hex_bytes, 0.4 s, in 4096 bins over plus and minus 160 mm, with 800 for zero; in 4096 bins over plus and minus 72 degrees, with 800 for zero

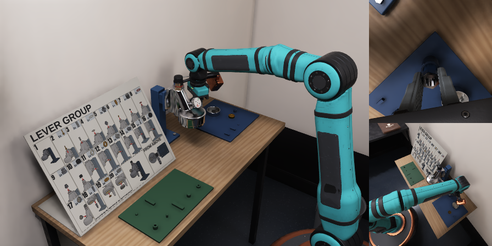R 49 837 1386, 0 100 0, -39 0 92, 24. Base. Camera 906, 0 55 84, 100 1 0

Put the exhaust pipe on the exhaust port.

7FB807710800800800FF1800800800
